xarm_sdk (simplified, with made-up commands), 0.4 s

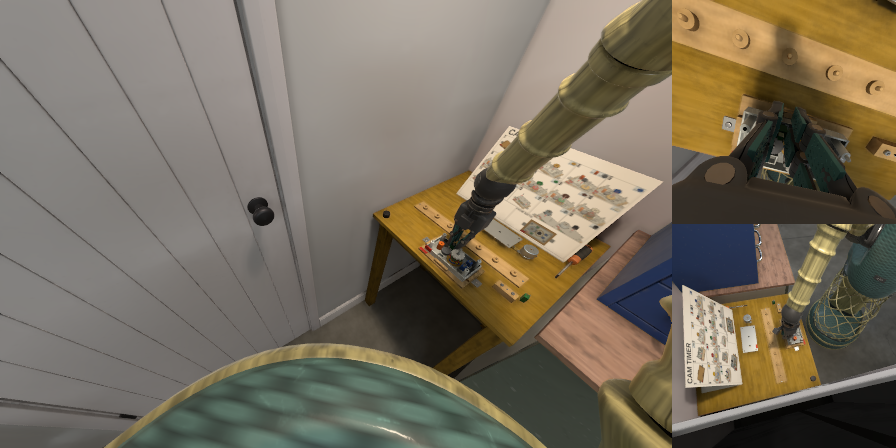R 664 -298 849, 1 0 -100, -73 -68 -1, 14. Camera 129 14 1414, 69 12 -72, 17 -98 0
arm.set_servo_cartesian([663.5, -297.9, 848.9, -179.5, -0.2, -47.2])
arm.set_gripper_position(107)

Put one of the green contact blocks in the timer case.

arm.set_servo_cartesian([664.0, -297.9, 848.6, -179.5, -0.1, -47.5])
arm.set_gripper_position(221)
